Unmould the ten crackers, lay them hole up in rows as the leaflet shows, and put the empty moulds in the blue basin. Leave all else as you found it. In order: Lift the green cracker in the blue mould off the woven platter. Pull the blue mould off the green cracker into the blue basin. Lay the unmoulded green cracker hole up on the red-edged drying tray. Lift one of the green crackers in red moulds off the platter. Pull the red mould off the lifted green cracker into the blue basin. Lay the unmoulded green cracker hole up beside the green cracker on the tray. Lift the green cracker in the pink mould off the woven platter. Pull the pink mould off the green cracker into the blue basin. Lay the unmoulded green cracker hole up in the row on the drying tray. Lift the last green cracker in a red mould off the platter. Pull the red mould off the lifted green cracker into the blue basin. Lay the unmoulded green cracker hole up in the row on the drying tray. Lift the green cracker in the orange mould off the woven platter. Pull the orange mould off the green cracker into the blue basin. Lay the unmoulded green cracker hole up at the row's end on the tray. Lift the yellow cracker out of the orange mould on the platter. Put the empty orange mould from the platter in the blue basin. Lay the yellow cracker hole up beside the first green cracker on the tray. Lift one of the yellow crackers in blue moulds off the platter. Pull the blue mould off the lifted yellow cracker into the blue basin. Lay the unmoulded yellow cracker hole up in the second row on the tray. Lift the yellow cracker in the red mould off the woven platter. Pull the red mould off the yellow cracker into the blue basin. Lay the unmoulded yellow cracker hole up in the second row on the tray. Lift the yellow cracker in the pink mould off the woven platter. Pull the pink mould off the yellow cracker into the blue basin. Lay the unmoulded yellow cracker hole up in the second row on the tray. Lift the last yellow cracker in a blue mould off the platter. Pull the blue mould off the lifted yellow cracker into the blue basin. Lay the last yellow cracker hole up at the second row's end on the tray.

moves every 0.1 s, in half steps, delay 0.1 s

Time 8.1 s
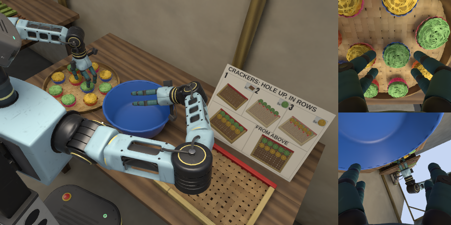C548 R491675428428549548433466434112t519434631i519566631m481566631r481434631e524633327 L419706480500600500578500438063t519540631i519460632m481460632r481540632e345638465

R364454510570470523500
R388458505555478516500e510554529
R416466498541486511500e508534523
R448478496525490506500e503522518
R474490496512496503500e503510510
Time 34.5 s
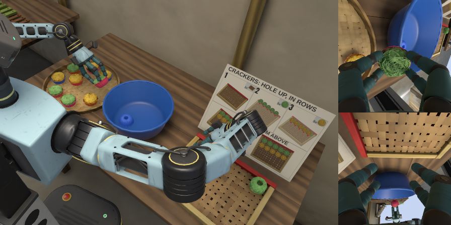C548 R544689388453583529443496418057t519463631i519537631m481537631r481464631e518624319 L440685461558574466560432457038t519527630i519473631m481472631r481529631e334644464

R372468562521496533500 L490470469480498469500
R372470562521496533500 L490470469480498469500
R372468562521496533500 L489470467479498467500
R372468562521496533500 L489470467479496467500
R372468562521496533500 L491470467479496467500
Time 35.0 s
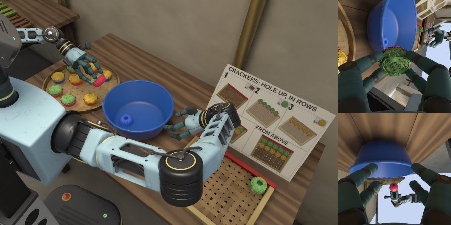C548 R518682401435566538447496416057t519463631i519537631m481537631r481464631e517623317 L439678454573553458544415469038t519527630i519473631m481472631r481529631e324650460

R372470562523496532500 L491470467480496469500
R372470562521496533500 L491470467480498469500
R370470562521496533500 L491470467482498469500
R370468562521496533500 L491470467481498467500
R372468562520496531500 L496472468479496467500e480528479
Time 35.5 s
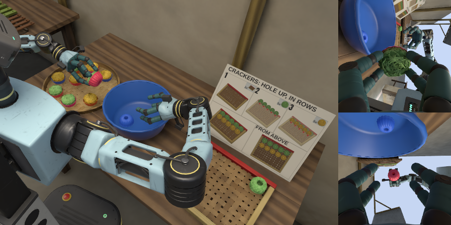C548 R491675415421544543451497413057t519463631i519537631m481537631r481464631e519628318 L437672447584529454524404483038t519527630i519473631m481472631r481529631e317656455

R372468562520496531500 L502476470479496467500
R372470564520498531500 L512484471480496469500
R372470562521498533500 L524490474480498469500
R384470557518498529500 L530496478482498471500
R403472546516498525500 L529498482486498475500
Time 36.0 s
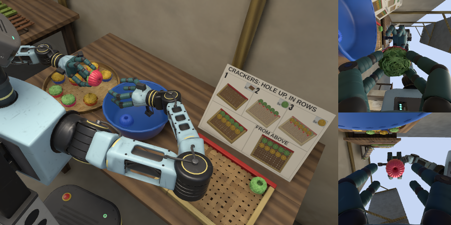C548 R465669428413520545454499411057t519463631i519537631m481537631r481464631e525642328 L440667441588503453502400498038t519527630i519473631m481472631r481529631e315663452

R432478531511500517500 L519500489491498483500
R461488515507500510500 L510498493495498490500
R482494505
hold
hold
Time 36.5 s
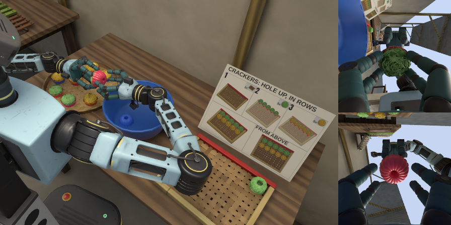C548 R454665434411509545455500411057t519463631i519537631m481537631r481464631e527653336 L443667439589491455492400504038t519527630i519473631m481472631r481529631e319671451

L498500498
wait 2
R500500498
R500502498
Lt499494499i501512497m501513496r501486496
Li501512497m501513496r501486496
Li501512497m501513497r501487497
Li501511497m501513497r501487497
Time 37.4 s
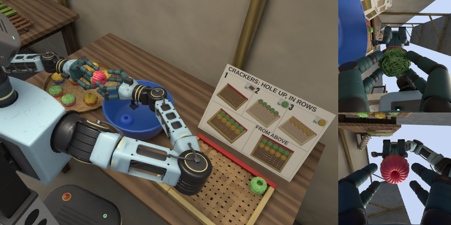C548 R454666434411509545454500411057t519463631i519537631m481537631r481464631e527653336 L443667439589491455492400504038t519527630i519473631m481472631r481528631e319671451

hold
R496500500t500505500i500495500m500495500r500505500
R479502510
R461502519t500505500i500495500m500495500r500505500
R463502517t500505500i500495500m500495500r500505500
R477500510t500505500i500495500m500495500r500505500
Rt499500500i500499500m500499500r500505500
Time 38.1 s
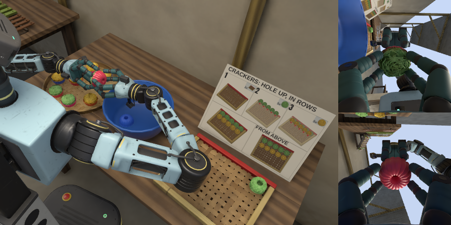C548 R450666436411509545455500411046t519470631i519532632m481531631r481470631e527658341 L443667440589491455492400504038t518527631i519473630m481472631r481528631e319671451

Rt500502500i500495499m500495499r500504499
Rt500505499i500489498m500490498r500509498
Rt500509498i500484497m500485497r500513497
Ri500486497
hold
Rr500512497
hold
R500500498
R504498496
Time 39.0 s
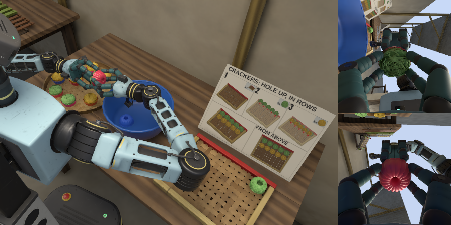C548 R449666436411509545455500411042t519471630i519530631m481529631r481472631e527658341 L443667440589491455492400504038t518527631i519473630m481472631r481528631e319671450

R513498491
R531498482498500498500
R544502477495500490500
R548508476490500481500
R545516481486500471500
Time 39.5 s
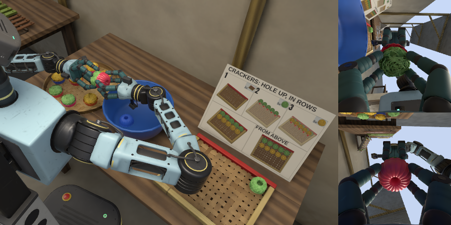C548 R455666434412512545454500411043t519471630i519530631m481529631r481471631e527654337 L443667439589491455492400504038t518527631i519473630m481472631r481528631e319671451

R539522487481500463500
R533526489479500459500
R531528492479500457500
R531528492479500456500
R531528492479500456500
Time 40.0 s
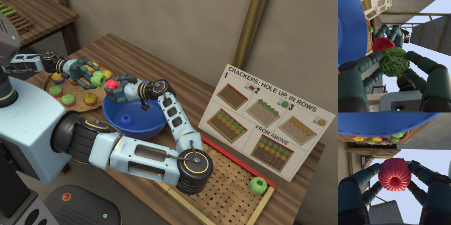C548 R463672431419541541454500411043t519471630i519530631m481529631r481471631e527648334 L443667439589491455492400504038t518527631i519473630m481472631r481528631e319671451

R529528492479500456500
R532530494479500456500
R532530494479500456500
R532528494479500456500
R529528492479500456500
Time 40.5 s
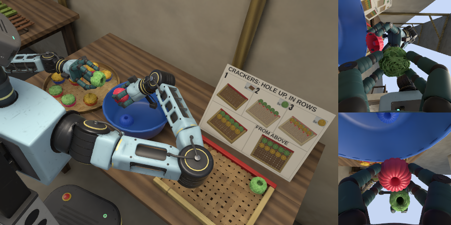C548 R470679430436570533455500411043t519471630i519530631m481529631r481471631e528650338 L443667439589491455492400504038t518527631i519473630m481472631r481528631e319671451

R529528492479500456500
R529530492477500456500
R527530492477500456500
R527532492479500456500
R527534492479500456500e498508554
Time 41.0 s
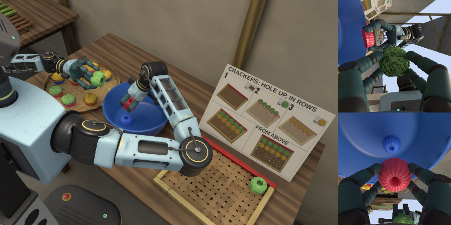C548 R477686428462590519454500411043t519471630i519530631m481529631r481471631e528653348 L443667439589492455492400504038t518527631i519473630m481472631r481528631e319671451

R527548492479500456500e498508550
R527568492479500456500
R526594494479500459500
R522616494481500465500
R514622493488498475500
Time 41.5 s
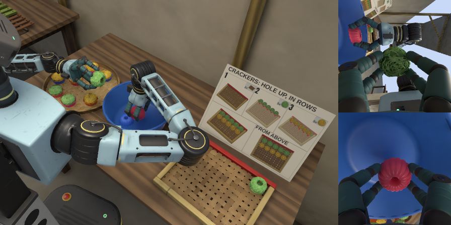C548 R484700427491600504454500411043t519471630i519530631m481529631r481471631e528656358 L443667439589491455492400504038t518527631i519473630m481472631r481528631e319672451

R506608494
R502582494498500494500
R498552496
R498528498
hold
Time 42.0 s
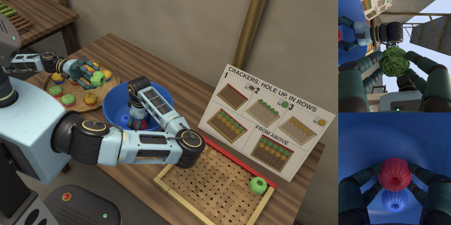C548 R486719426500600500454500411043t519471630i519530631m481529631r481471631e526662361 L443667439589492455492400504038t518527631i519473630m481472631r481528631e319671451

hold
hold
R500498498t500506499i500490498m500490498r500510498
R500494498t500502500i500497500m500497500r500503500
R500486498t500499500i500501500m500501500r500499500
R498470498t500497500i500503500m500503500r500497500
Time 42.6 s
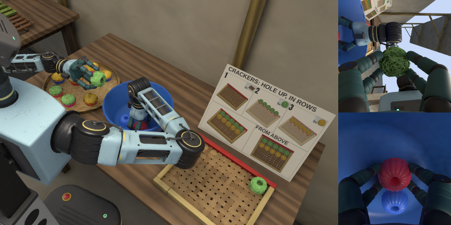C548 R486719426500600500454500411044t519470631i519531631m481530631r481471631e526663360 L443667440589491455492400504038t518527631i519473630m481472631r481528631e319672451

R498442500502500502500t500495500i500505500m500505500r500495500
R498418500504500506500
R496412498509500517500
R492418499514498529500i500501500r500498500
R490430499517498537500
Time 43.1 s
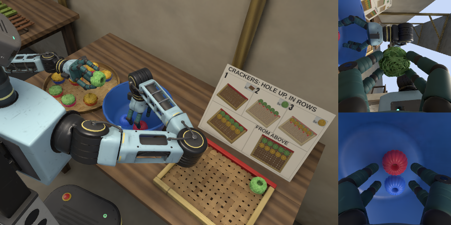C548 R485706426494600504454500411054t519465631i519535631m481535631r481466631e527659359 L443667440589491455492400504038t518527631i519473630m481472631r481528631e319672451

R488436499519500541500
R488440501521500543500
R486442501521500543500
R478444504521500544500
R470450504521500544500
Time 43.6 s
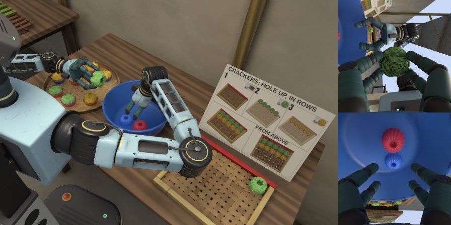C548 R482693427466592517455500411054t519465631i519535631m481535631r481465631e528653348 L443667439589491455492400504038t518527631i519473630m481472631r481528631e319672451

R464454505521500544500
R460456507523500542500
R458456507521500543500
R458458507521500543500
R458458507521500544500
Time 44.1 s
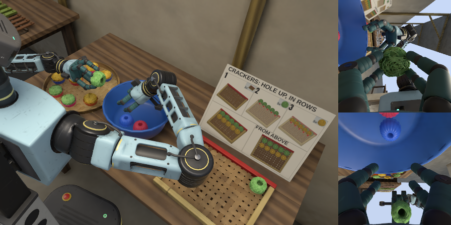C548 R474683428440574531455500411054t519465631i519535631m481535631r481465631e528650339 L443667439589491455492400504038t518527631i519473630m481472631r481528631e319672451

R458458505521500544500
R458458505521500544500
R458458507523500542500
R458460507523500542500
R458460507521500543500
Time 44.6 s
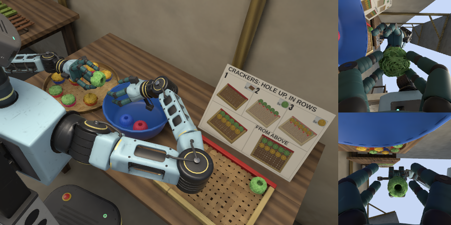C548 R464672431419543541455500411054t519465631i519535631m481535631r481465631e527648334 L443667439589491455492400504038t518527631i519473630m481472631r481528631e319672451

R457462509521502544500
R457466511521502543500
R461478511519500537500
R469490510514500529500
R480496506
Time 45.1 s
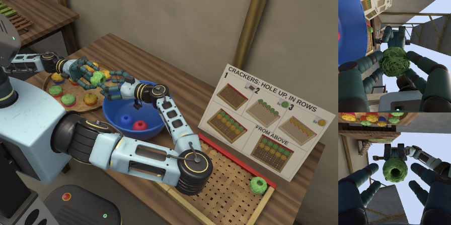C548 R456666433412515545455500411054t519465631i519535631m481535631r481465631e527651335 L443667439589491455492400504038t518527631i519473630m481472631r481528631e319672451

hold
R494498498502500502500
hold
R498500498
hold
R488502505t499505501i500495500m500495500r500505500
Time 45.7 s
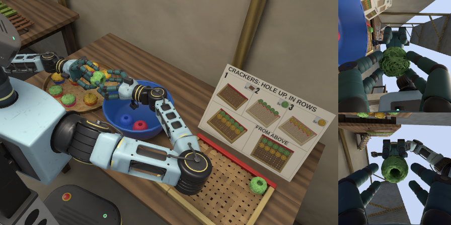C548 R454666434411509545455500411054t519465631i519535631m481535631r481465631e527653336 L443667439589491455492400504038t518527631i519473630m481472631r481528631e319672451

R467504515
R459504519t500505500i500495500m500495500r500505500e503524534
R469502514t500505500i500495500m500494500r500505500
Rt500506500i500494500m500494500r500505500
Rt500505500i500494500m500494500r500505500
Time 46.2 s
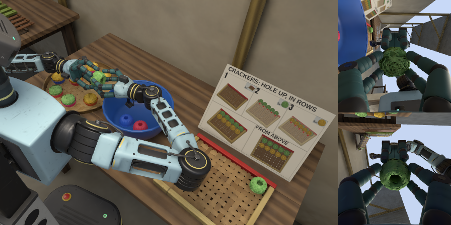C548 R450666436411509545455500411043t519471631i519530631m481530632r481470631e527657341 L443667440589491455492400504038t518527631i519473630m481472631r481528631e319672451

Rt500500499i500499500m500500499r500505500
Rt500503499i500496499m500495499r500503499
Rt500507498i500490497m500490497r500508498
Rt500509498i500486496m500486496r500511497
Rt500507499i500489498m500489498r500509498
Ri500490498
Rm500490498 Lt500495499i500509498m500510498r500490497
L498498498t500498500i500503500m500503500r500496500
R500500498 L496498500t500501500i500499500m500499500r500501500
R510500493 L488500503500500502500t500503500i500497500m500497500r500503500
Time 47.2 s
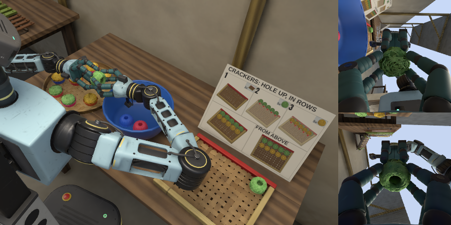C548 R449666436411509545455500411036t519474631i519527631m481527631r481474631e527657341 L443667440589491455492400504038t519527631i519472630m481471631r481529631e319672451

R525500484498502496500 L479500508502500506500t500505500i500495500m500495500r500505500
R556506470493502488500 L469500512507502514500t500511500i500489500m500489500r500510500
R583512456487502481500 L463500517514502521500m500491500
R604520446482504473500 L461502517518504529500t500507500m500494500
R616522441480504471500t500508498i500488497m500488497r500511497 L463504517523504532500m500498500
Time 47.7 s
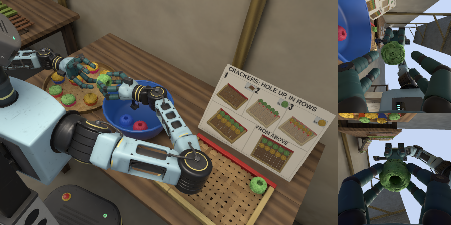C548 R457668433412515546454500411037t519474631i519527631m481527631r481474631e527650334 L439667442589499454499400500058t519537631i519463631m481462631r481537631e315667450

R620522439480504469500t500509498i500487497m500486497r500512497 L465510515523504534500
R622522441479504467500i500486496m500486496r500513496 L469516512523504536500
R620524441479504467500 L471522510523504536500
R622524441479502467500 L471524510523504536500
R622524439479502467500 L473526510523504536500
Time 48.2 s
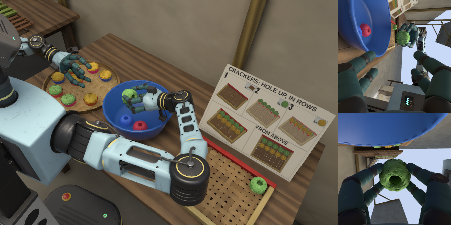C548 R482673421420540545450497413036t519475631i519527631m481526631r481474631e522634321 L432670445584527454523404484064t519540631i519460631m481460631r481540631e311655451

R622524439477504468500 L473526510523504536500
R620524439477504468500 L473526510523504536500e507466510
R620524439477504468500 L473526510523504536500
R622524441477504468500e494488494 L473526508523504536500
R622526441477504468500e498494500 L475526508523504534500
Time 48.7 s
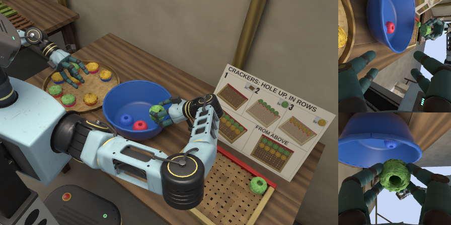C548 R508679408433563539447496415036t519475631i519526631m481526631r481474631e518627317 L426677447572555458546417468064t519540631i519460631m481460631r481540631e312649453

R622526441479504465500e500498502 L475528508523504534500
R620526439479504465500 L475528508523504536500
R620526439479504465500 L473528508523504536500
R620524441477504468500 L473526508523504536500
R620526441477504468500 L473526508523504536500
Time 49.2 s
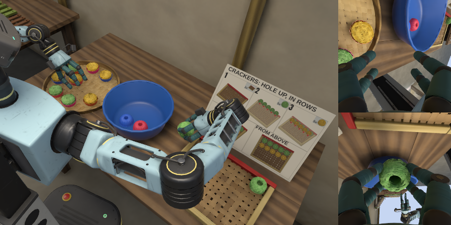C548 R534685395451581530443496418036t519475631i519526631m481526631r481474631e518625317 L420683449554578468563437455064t519540631i519460631m481460631r481540631e315644455

R620526441477506468500 L475528508523504536500
R620526441477506466500 L475528508523504536500
R620526441477504466500 L473528508523504534500
R620526441477504466500 L473528508523504534500
R618528441479504465500 L471532508523504534500
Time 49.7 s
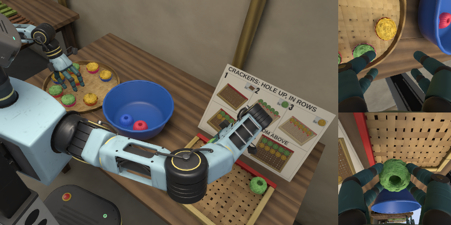C548 R560690383471594518440497420036t519475631i519526631m481526631r481474631e520628321 L415690452531593481575464444064t519540631i519460631m481460631r481540631e321641459

R614532443479506465500 L465546513523504536500e537488515
R602538448479504465500 L457560515523504536500e527492512
R575546462482504471500 L453566518520504531500
R546548476484502477500 L457562515516504523500
R521534488491502485500 L471542508509502513500
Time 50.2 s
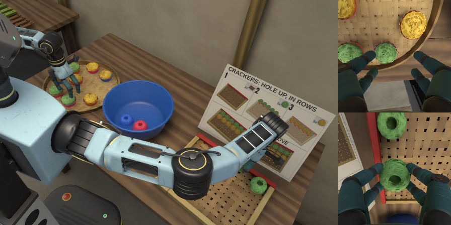C548 R583698371493600504437499422036t519475631i519526631m481526631r481474631e524635325 L407700455506600496579493439064t519540631i519460631m481460631r481540631e327640461

R506518496
hold
hold
hold
R498512500 L498514500t500495500i500505500m500505500r500495500
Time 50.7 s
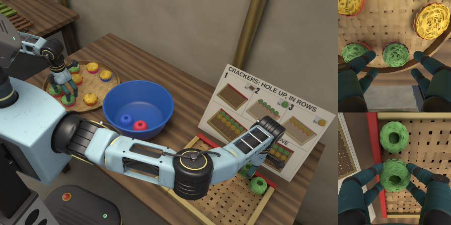C548 R586703370500600500436500423036t519475631i519526631m481526631r481474631e524636326 L403706456500600500578500438064t519540631i519460631m481460631r481540631e327641461

R496526500 L498530500
R496542500 L498542498t500495500i500505500m500505500r500495500
R496548498 L498544498t500495500i500505500m500505500r500495500
R496540498 L498530498t500495500i500505500m500505500r500495500
R496528498 L496516500t500495500i500505500m500505500r500495500
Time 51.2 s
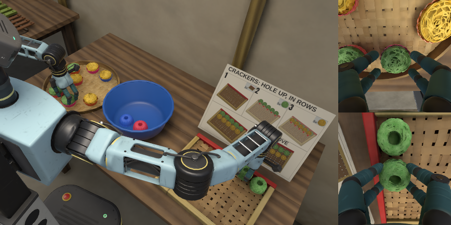C548 R586710370500600500436500423036t519475631i519526631m481526631r481474631e525638327 L403712456500600500578500438051t519533631i519466631m481466631r481534631e328643462

R498516500 Lt500495500i500505500m500505500r500495500
R498512500 Lt500495500i500505500m500505500r500495500
R498508498 Lt500495500i500505500m500505500r500495500
R498506498i501487497m501487497r501513497 Lt500500501i500501500m500501500r500499500
Ri501487497m501487497r501513497 Lt500497499i500505499m500506499r500495499
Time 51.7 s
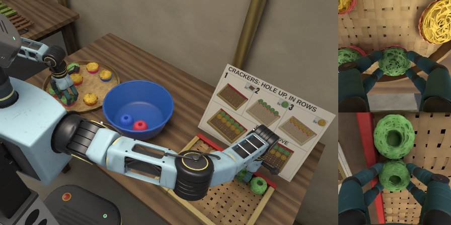C548 R586714370500600500436500423036t519475631i519526631m481526631r481474631e525640327 L403713456500600500578500438040t519527631i519471631m481471631r481529631e328644462

Ri501486497m501487497r501513497 Lt500494498i500511498m500511497r500490498
Ri501486497m501487497r501513497 Lt500491498i500514497m500514497r500486497
Ri501486497m501487497r501513497 Lt500492498m500513497
Ri501486497m501487497r501513497
Rt499509497i501486496m501487496r501513496 Lr500488497
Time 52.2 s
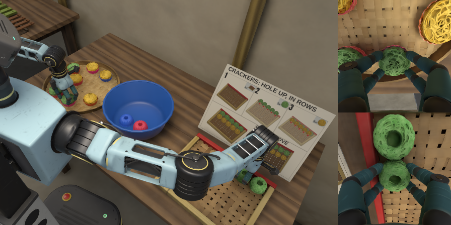C548 R586714370500600500436500423036t519475631i519527631m481526631r481474631e525640327 L403713457500600500578500438037t519526631i519472631m481473631r481527631e328644462

Ri501486496m501487496r501513496
Ri501486496m501486496r501513496
Ri501486496m501486497r501512497
Ri501486496m501486497r501512497
Ri501486496m501486497r501512497
Rt500509498i501486496m501486496r501512496
Ri501486496m501486496r501512496
Ri501486496m501486496r501512496
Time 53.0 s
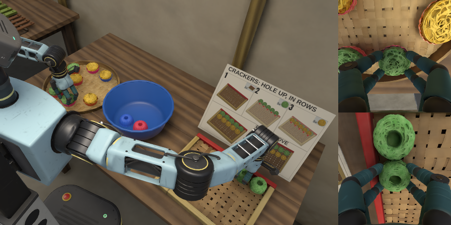C548 R586714370500600500436500423036t519475630i519526631m481526631r481474631e525640327 L403713457500600500578500438037t519526631i519473631m481473631r481527631e328644462

Ri501486496m501486497r501513497
R496496500t500505500i501493499m501493499r501506499 L498492498
Rt499500500i500501500m500501500r500500501 L498478498500500498500
R496490498t500498500i500502500m500502500r500498500 L500454498495500492500
R498482498t500496500i500504500m500504500r500496500 L502432498491498485500
R492460501502500506500t500491500i500509500m500509500r500491500 L508424495486498477500
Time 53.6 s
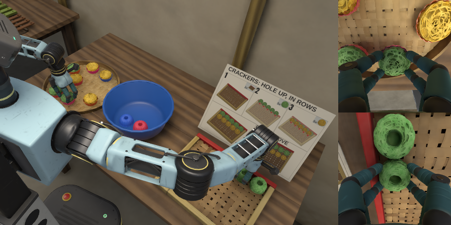C548 R586713370500600500436500423040t519473631i519529631m481529631r481472631e525640327 L404709456502600499578497438037t519526631i519473631m481473631r481527631e327643461

R484436505509498511500t500491500r500491500 L515436493482496471500
R461424515514498521500t500494500m500506500r500494500 L523450490479496467500
R432432529518496527500i500502500m500502500 L527462488477496468500
R403446544520496531500 L529464488479496465500
R386456551521494533500 L529466488479496465500
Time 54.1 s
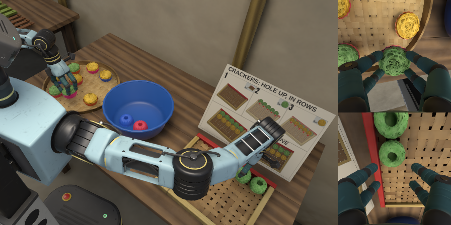C548 R579701374488599508438499422057t519464631i519536631m481536631r481464631e524635326 L408697454523596485577473442037t519526631i519473631m481473631r481527631e319642458

R378462553521496533500 L527466488479496465500
R376464556521496535500 L527468486479498465500
R374466556521496535500 L527468486479498465500e479506488
R374466556523494534500 L529468488479496465500
R374466556523494534500 L527466488477496468500
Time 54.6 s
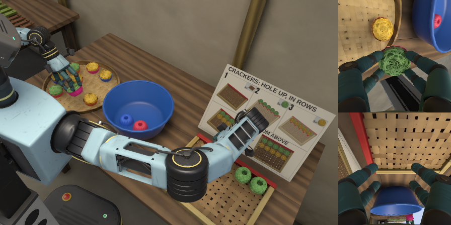C548 R554693386466592521441497420057t519464631i519536631m481536631r481464631e520627321 L415690451546584472568447450037t519526631i519473631m481473631r481527631e315644455

R374466556523496534500 L527466488477496468500
R374466558521496537500 L527468488477496466500
R376464558521496535500 L529468488479496465500
R376466558523494534500 L529468488479496465500
R374466558523496534500 L529466486479496465500
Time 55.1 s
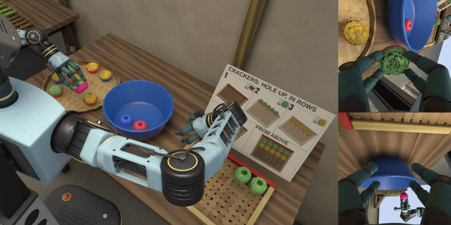C548 R528686398445577533444496417057t519464631i519536631m481536631r481464631e518625318 L422683449565566462554425462037t519526631i519473631m481473631r481527631e312647453

R374466556523496534500 L527468486479496465500
R374466556523496534500 L529468488479496465500
R374466558523496534500 L529468488479496465500
R374468558521494535500 L529468488479496465500
R374468558521496535500 L529468486479496467500
